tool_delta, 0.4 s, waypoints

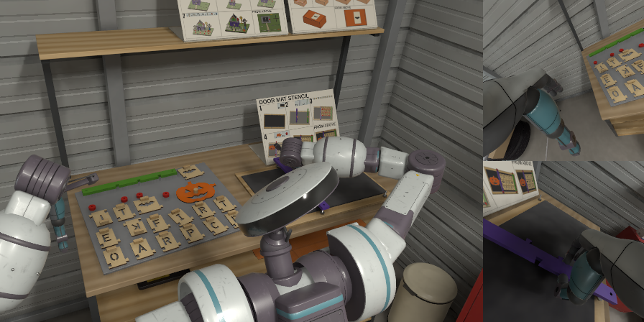R 315 977 1387, -2 100 7, 90 -2 43, 13, tips 26 35 133, 27 81 135, 9 56 79. L -430 718 795, -1 100 0, 66 0 -75, 119, tips 21 14 152, 30 -130 154, 6 -130 154. Base. Camera 1021, 3 53 85, 100 -6 0

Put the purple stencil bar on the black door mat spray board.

R499500509500500501487t501516493i501486493m500499501 L500501500 B500500500
